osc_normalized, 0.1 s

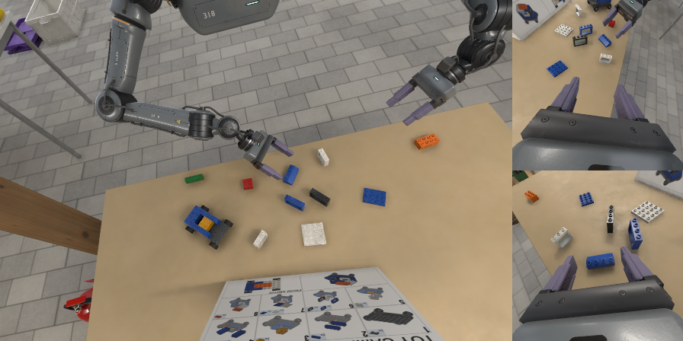R 495 47 64, 48 67 -58, 81 -58 0, 81. L 472 393 172, 15 -78 -61, -98 -18 0, 65. Camera 899 2 785, -49 -5 -87, 17 97 -15

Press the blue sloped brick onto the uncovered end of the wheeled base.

[0.023, 0.032, -0.042, 0.000, 0.000, 0.000, -0.73, 0.000, 0.000, 0.000, 0.000, 0.000, 0.000, -0.39]
